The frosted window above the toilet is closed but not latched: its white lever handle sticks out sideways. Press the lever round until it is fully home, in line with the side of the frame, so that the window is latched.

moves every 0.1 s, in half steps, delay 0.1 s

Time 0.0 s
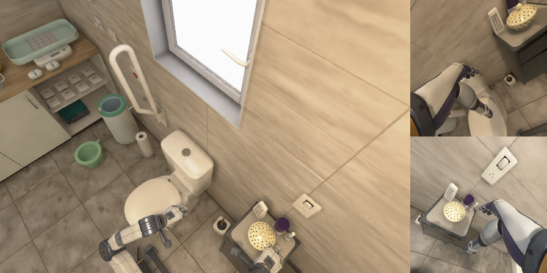C558 R555758270500600500576500565096t515488623i521606624m504606625r487607622l472604602e565744184 L465796313500600500424500435096t515512623i521394624m504394625r487393622l472396602e389805286

hold
R500496500 L500498500
R500488500e500488500 L500488500e500488500
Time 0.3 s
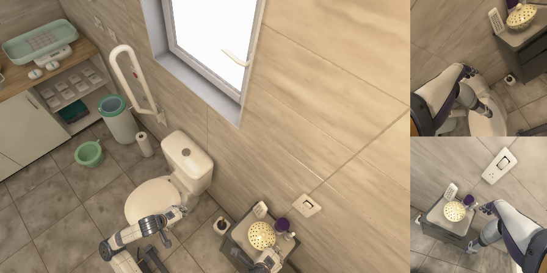C558 R555758270500600500576500565096t515488623i521606624m504606625r487607622l472604602e565744184 L465795313500600500424500435096t515512623i521394624m504394625r487393622l472396602e390805286

R500478500e500476500 L500476500e500476500
R500466500e502464500 L500464500e500464500
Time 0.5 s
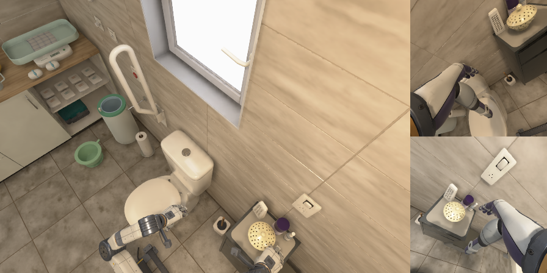C558 R555756270500600500576500565096t515488623i521606624m504606625r487607622l472604602e565742184 L465793313500600500424500435096t515512623i521394624m504394625r487393622l472396602e390803286

R500456498e500458500 L500458500e500458500
R500446500e496452502 L500446500e502450504
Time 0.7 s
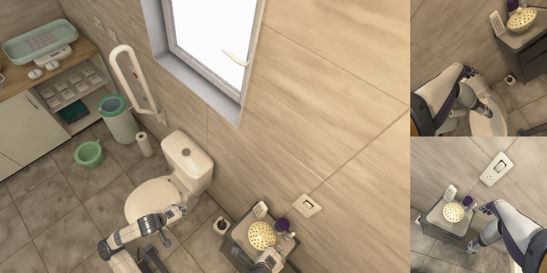C558 R555751270500600500576500565096t515488623i521606624m504606625r487607622l472604602e565738184 L465789313500600500424500435096t515512623i521394624m504394625r487393622l472396602e390798287

R498444500e494450502 L500444500e504448504
R498450500e498452500 L500450500e502452502
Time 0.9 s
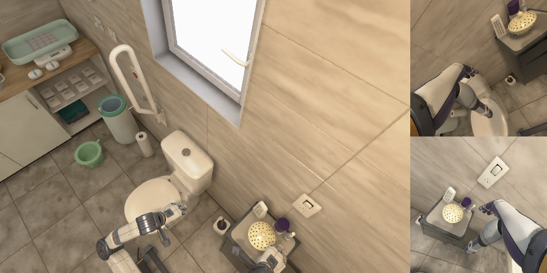C558 R555745270500600500576500565096t515488623i521606624m504606625r487607622l472604602e565733184 L465783313500600500424500435096t515512623i521394624m504394625r487393622l472396602e390793287

R500452500e498452500 L500452500e500452500
R502458500e500456500 L500456500e498456498
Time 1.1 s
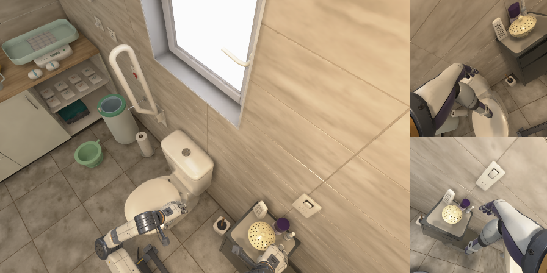C558 R555740270500600500576500565096t515488623i521606624m504606625r487607622l472604602e564728184 L465778313500600500424500435096t515512623i521394624m504394625r487393622l472396602e390788287

R502456500e500458500 L500456500e500456500
R500458500e502458500 L500460500e500460500
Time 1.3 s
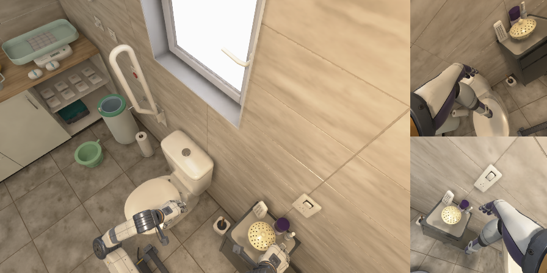C558 R555736270500600500576500565096t515488623i521606624m504606625r487607622l472604602e564724184 L465773313500600500424500435096t515512623i521394624m504394625r487393622l472396602e390784287

R500456500e500456500 L500458500e500458500
R500456500e500456500 L500456500e500456500
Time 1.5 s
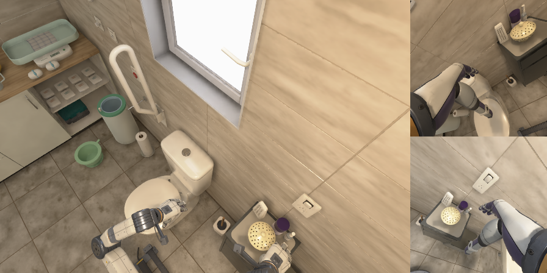C558 R555732270500600500576500565096t515488623i521606624m504606625r487607622l472604602e565719184 L465769313500600500424500435096t515512623i521394624m504394625r487393622l472396602e390780287

R500458500e500456500 L500458500e500456500
R500460500e502458500 L500458500e500458500
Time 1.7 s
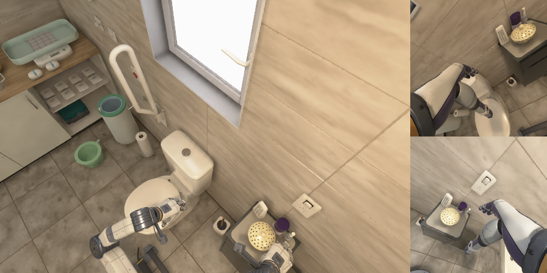C558 R555727270500600500576500565096t515488623i521606624m504606625r487607622l472604602e564715184 L465765313500600500424500435096t515512623i521394624m504394625r487393622l472396602e390775287

R500456500e500456500 L500456500e500456500
R500458500e500456500 L500458500e500456500
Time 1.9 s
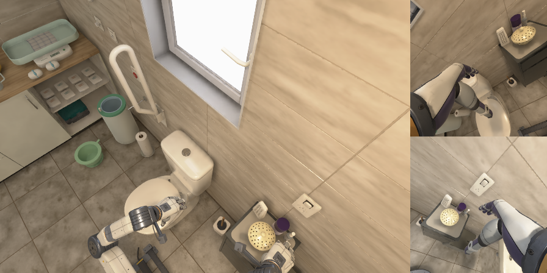C558 R555723270500600500576500565096t515488623i521606624m504606625r487607622l472604602e565710184 L465760313500600500424500435096t515512623i521394624m504394625r487393622l472396602e390771287

R500458500e500456500 L500458500e500458500
R500456500e500456500 L500456500e500456500
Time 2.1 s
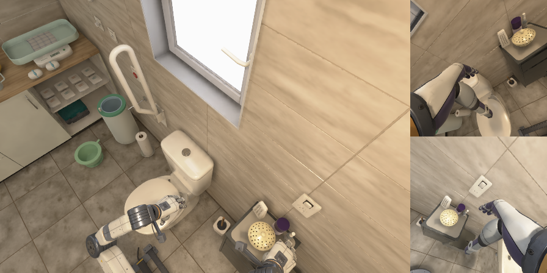C558 R555719270500600500576500565096t515488623i521606624m504606625r487607622l472604602e565706184 L465756313500600500424500435096t515512623i521394624m504394625r487393622l472396602e390766287

R500454500e500456500 L500454500e500454500
R500460500e502458500 L500460500e498458498
